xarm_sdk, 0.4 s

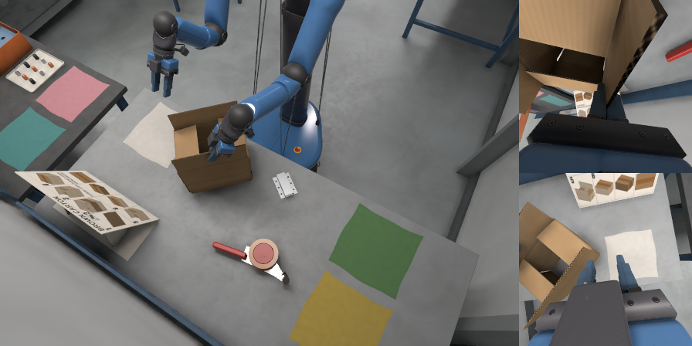R 582 -180 344, 53 1 -85, 2 -100 0, 40. L 677 91 263, 37 -37 -85, 71 70 0, 7. Base. Camera 1016 551 1239, -34 -27 -90, -53 85 -5
right.set_servo_cartesian([582.2, -180.1, 344.3, 179.8, -32.0, 1.0])
right.set_gripper_position(366)
left.set_servo_cartesian([677.0, 91.0, 262.8, 179.9, 32.0, 134.8])
left.set_gripper_position(64)
base.move(0.0, 0.0, 0.0)

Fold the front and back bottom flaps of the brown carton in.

right.set_servo_cartesian([582.1, -180.1, 344.4, 179.8, -32.0, 1.0])
left.set_servo_cartesian([658.3, 103.1, 262.1, 180.0, 32.0, 148.2])
left.set_gripper_position(0)
base.move(0.1, 0.0, 0.0)
